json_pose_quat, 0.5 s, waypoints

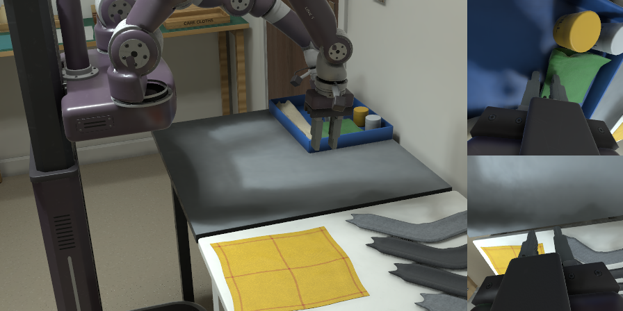R 447 -264 148, -8 5 -100, 100 0 -8, 30. L 629 126 28, 12 -34 -93, 2 -94 34, 21. Base. Camera -66 -1507 766, 21 88 -43, 96 -26 -5
{"right": {"position": [0.447, -0.264, 0.148], "rotation": [0.045, -0.708, -0.705, 0.010], "gripper": 0.030}, "left": {"position": [0.629, 0.126, 0.028], "rotation": [0.172, 0.983, 0.019, 0.056], "gripper": 0.021}, "base": [0.000, 0.000, 0.000]}

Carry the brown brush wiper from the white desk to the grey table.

{"right": {"position": [0.446, -0.265, 0.147], "rotation": [0.042, -0.708, -0.705, 0.006]}, "left": {"position": [0.630, 0.142, 0.032], "rotation": [0.108, 0.992, 0.015, 0.058]}}
